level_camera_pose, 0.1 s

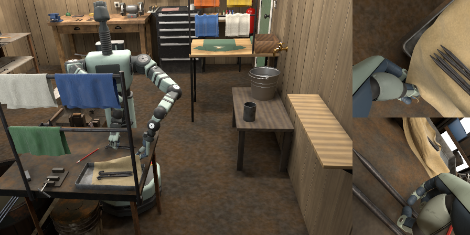R -390 991 1487, -1 100 1, -18 0 -98, 0, tips 15 29 90, 16 46 92, 6 37 54, -8 35 48. L -266 947 1330, -89 41 -21, -44 -88 19, 0, tips 12 -39 105, 19 -44 106, 3 -38 104, -11 -38 102. Base. Camera 1724, -2 47 88, 100 4 0
R402748622499600501482500402000t500500500i500500500m500500500r500500500 L434737582411541479456412519000t500500500i500500500m500500500r500500500 B500500500

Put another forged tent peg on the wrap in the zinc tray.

R402745622499600500482500402000t501505498i501495498m500501499 L434737583t505467483i496523489m501508495
